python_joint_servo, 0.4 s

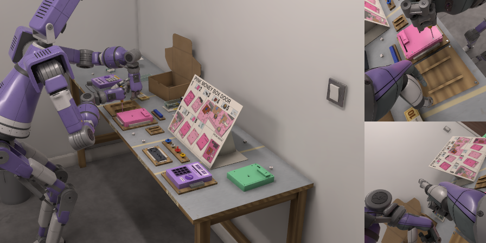R joints 44 25 -62 123 113 69 -17, 484 -9 162, 80 59 5, 59 -80 11, 0, tips 66 95 80, 23 44 59, 5 42 50, -12 41 47. L joints 95 19 -63 81 63 -101 -32, 530 81 68, -5 57 -82, -8 82 57, 18, tips 15 -24 124, 15 -70 125, 7 -43 74, -10 -40 66. Torso joints 375. Base. Camera -324 -2287 1122, 40 81 -44, 90 -44 0
right.servo_j([0.760, 0.442, -1.079, 2.151, 1.980, 1.200, -0.301])
right.gripper.move(0.000)
right.move_thumb(0.066, 0.095, 0.080)
right.move_index(0.023, 0.044, 0.059)
right.move_middle(0.005, 0.042, 0.050)
right.move_ring(-0.012, 0.041, 0.047)
left.servo_j([1.652, 0.323, -1.092, 1.406, 1.102, -1.764, -0.552])
left.gripper.move(0.018)
left.move_thumb(0.015, -0.024, 0.124)
left.move_index(0.015, -0.070, 0.125)
left.move_middle(0.007, -0.043, 0.074)
left.move_ring(-0.010, -0.040, 0.066)
torso.move(0.375)
base.move(0.000, 0.000, 0.000)

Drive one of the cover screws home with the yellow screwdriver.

right.servo_j([0.738, 0.173, -1.024, 1.954, 1.762, 1.499, -0.375])
right.move_thumb(0.065, 0.095, 0.080)
right.move_index(0.023, 0.048, 0.056)
right.move_middle(0.005, 0.047, 0.052)
right.move_ring(-0.013, 0.044, 0.047)
left.servo_j([1.653, 0.323, -1.091, 1.404, 1.102, -1.764, -0.553])
left.move_index(0.015, -0.069, 0.125)
left.move_middle(0.007, -0.043, 0.075)
